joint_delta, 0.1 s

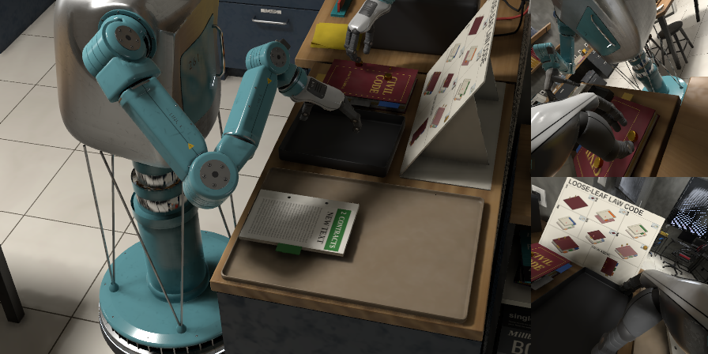R joints 56 25 -61 129 24 -96 84, 443 -21 103, 1 33 -94, 100 -4 0, 96, tips 15 -12 123, 21 106 124, 4 106 125. L joints 86 65 -87 88 121 -83 -97, 435 328 66, 0 0 -100, 43 90 0, 28, tips 15 -25 125, 24 -68 125, 6 -68 125. Torso joints 255. Base. Camera 806 -1446 1143, -27 73 -63, 95 30 -5

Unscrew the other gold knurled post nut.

R500500500500501500500500 L501496500497496485489501t500499500i500501500m500500500 B500500500
